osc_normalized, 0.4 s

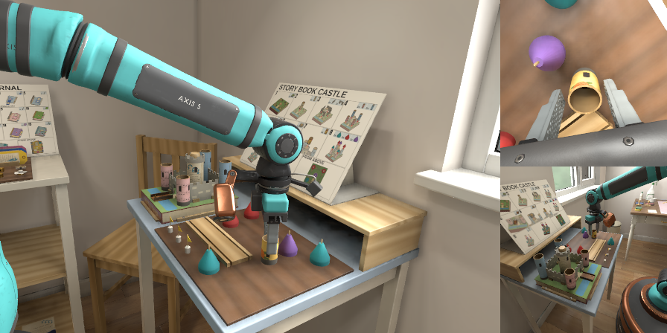R 573 54 53, 1 0 -100, -23 -97 0, 49. Camera 335 -547 415, 28 91 -29, 96 -28 4

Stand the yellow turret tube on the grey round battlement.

[0.003, 0.002, -0.001, 0.000, 0.000, 0.000, 0.22]
